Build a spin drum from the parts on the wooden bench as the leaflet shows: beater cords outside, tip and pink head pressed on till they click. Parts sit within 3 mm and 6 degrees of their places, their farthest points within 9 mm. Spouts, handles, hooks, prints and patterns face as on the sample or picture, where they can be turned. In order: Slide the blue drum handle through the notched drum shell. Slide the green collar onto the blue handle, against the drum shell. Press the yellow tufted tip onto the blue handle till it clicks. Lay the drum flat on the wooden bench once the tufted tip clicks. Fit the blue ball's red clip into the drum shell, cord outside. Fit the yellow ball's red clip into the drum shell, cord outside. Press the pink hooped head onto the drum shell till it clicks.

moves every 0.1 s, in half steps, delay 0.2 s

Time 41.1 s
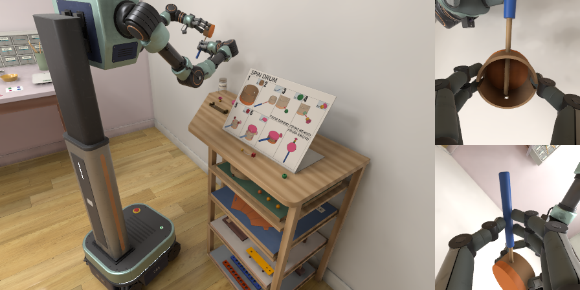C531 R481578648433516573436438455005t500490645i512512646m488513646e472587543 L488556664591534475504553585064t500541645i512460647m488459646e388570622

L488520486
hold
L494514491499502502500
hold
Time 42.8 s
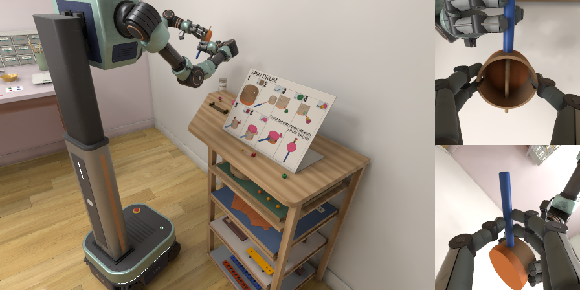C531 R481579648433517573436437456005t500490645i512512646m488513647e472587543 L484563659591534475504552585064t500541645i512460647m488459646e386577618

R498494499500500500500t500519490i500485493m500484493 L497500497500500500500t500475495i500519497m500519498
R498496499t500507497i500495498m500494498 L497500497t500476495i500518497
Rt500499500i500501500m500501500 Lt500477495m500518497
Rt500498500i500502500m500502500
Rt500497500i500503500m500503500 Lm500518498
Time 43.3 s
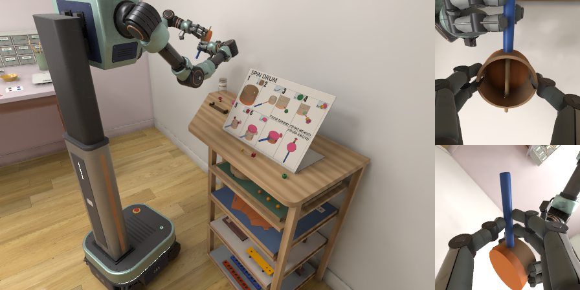C531 R481579648433517573436437455007t500489645i512513647m488514647e472588543 L484563659591534475504552585064t500541645i512460647m488459646e386577618

Rt500496500i500503500m500503500
Rt500490500i500508500m500508500
Ri500506500m500506500 Lt500478496i500517498m500517498
hold
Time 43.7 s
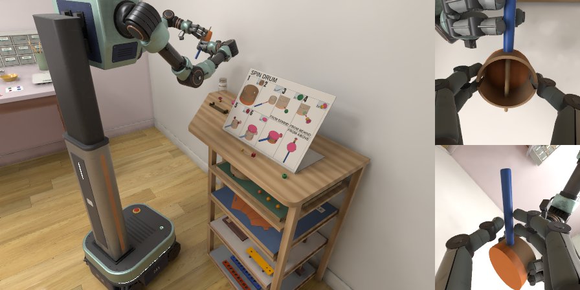C531 R481579648433516573436437456015t500485645i512517647m488517647e472587543 L484563659590534474504553585064t500541645i512460647m488459647e386577618

Rm500501500
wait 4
L498496499
hold
L498498499
hold
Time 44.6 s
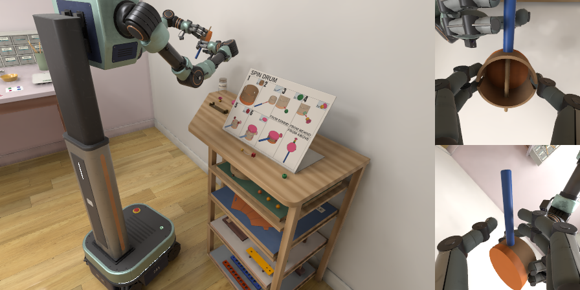C531 R481579648433517573436437456028t500477645i512522647m488522647e472587543 L484563659590534474504553585064t500541645i512459647m488459647e386577618

hold
R509494485
R522492472
R530492455500498498500
R535492440499496496500
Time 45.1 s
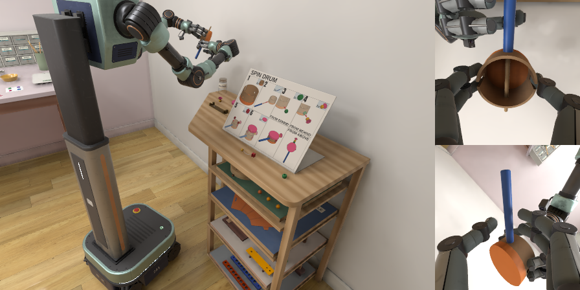C531 R483578645433517573436437456028t500477645i512522647m488522647e474588541 L484563660590534474504553585064t500541645i512459647m488459647e386577618

R538496421496492491500
R539500402493486487500i500499500m500499500
R540506389488484486500
R542514380486486487500
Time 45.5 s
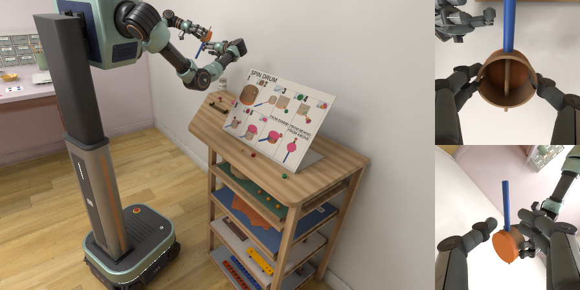C531 R491578629430523568435440454028t500477645i512522647m488522647e482588531 L484563659590534474504553585064t500541645i512459647m488459647e386577618

R541522383483488488500
R541530385478490487500
R542536387477494489500
R542540387473496490500
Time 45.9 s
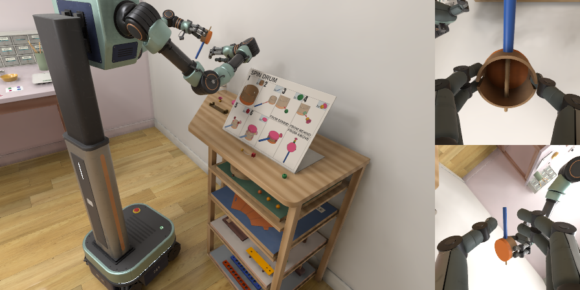C531 R501583603428539558433441456027t500477645i512521647m488521647e492586514 L484563659590534474504553585064t500541645i512459647m488459647e386577618

R540542389471498491500
R542544389469502491500
R541544391469506493500
R541544391468508494500
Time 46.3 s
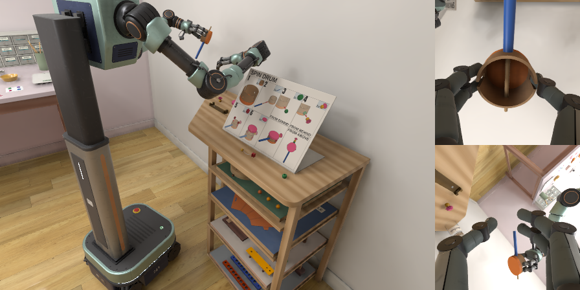C531 R512593578431555547429437469027t500477645i512521647m488521647e497581495 L484563659590534474504553585064t500541645i512459647m488459647e386577618

R543546390466510494500
R545546390466512494500
R545546392466516494500
R546546394465518492500
